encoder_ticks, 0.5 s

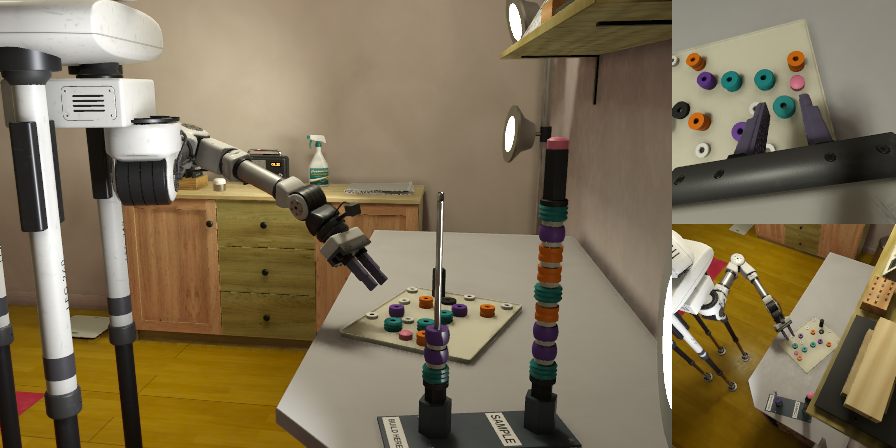R joints -96 96 108 134 111 26 -17, 670 87 110, 63 -39 -67, -52 -86 1, 35. Torso joints 672. Base. Camera 583 -1172 499, 0 98 -21, 100 -1 -1
960,3138,3272,3572,3306,2346,1860,35,672,0,0,2048

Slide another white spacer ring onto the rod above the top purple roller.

890,3053,3315,3541,3435,2375,1799,35,672,0,0,2048
